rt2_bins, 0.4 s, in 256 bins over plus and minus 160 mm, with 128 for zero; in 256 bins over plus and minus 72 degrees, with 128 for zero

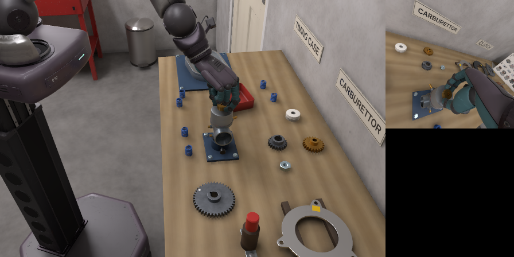R 558 93 156, 0 0 -100, 97 -24 0, 21, tips 15 28 125, 23 64 126, 6 64 126, -10 41 66, -22 39 60. Base. Camera 714 -616 687, -24 72 -65, 95 31 -2

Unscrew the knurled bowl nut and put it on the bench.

0 128 128 128 128 128 130 245 129 137 125 127 123 126 128 125 126 128 128 126 129 128 126 128 128 128
